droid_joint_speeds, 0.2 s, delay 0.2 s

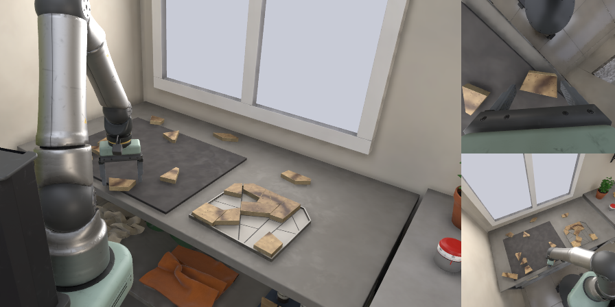R joints -24 19 -15 131 10 30 154, 404 69 32, 0 0 -100, -47 88 0, 92. Torso joints 532. Base. Camera -553 -440 685, 87 17 -46, 22 -97 6

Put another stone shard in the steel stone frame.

[0.00, 0.00, 0.00, 0.00, 0.00, 0.00, 0.00, 0.16, 0.000, 0.000, 0.000, 0.00]
